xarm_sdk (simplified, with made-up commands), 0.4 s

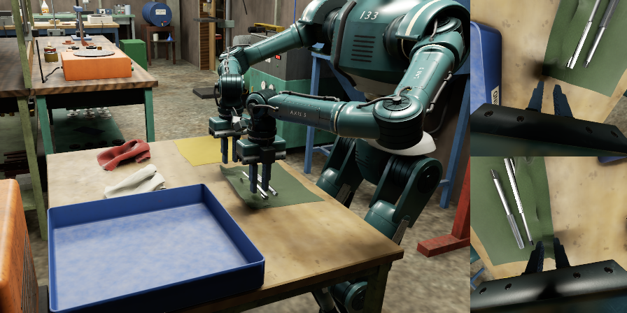R 437 -74 66, 0 0 -100, 100 1 0, 20. L 440 120 65, 0 0 -100, -100 0 0, 20. Base. Camera 873 958 518, -37 -85 -37, -92 40 2
right.set_servo_cartesian([437.1, -73.6, 66.1, -180.0, 0.2, 90.5])
right.set_gripper_position(152)
left.set_servo_cartesian([440.5, 120.5, 65.0, -179.9, 0.1, -90.2])
left.set_gripper_position(154)
base.move(0.0, 0.0, 0.0)

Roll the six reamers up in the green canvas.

right.set_servo_cartesian([425.7, -76.2, 65.2, -179.5, 0.5, 93.5])
right.set_gripper_position(322)
left.set_servo_cartesian([428.5, 119.9, 65.1, -179.8, 0.1, -93.2])
left.set_gripper_position(324)
base.move(-0.2, 0.1, 0.0)
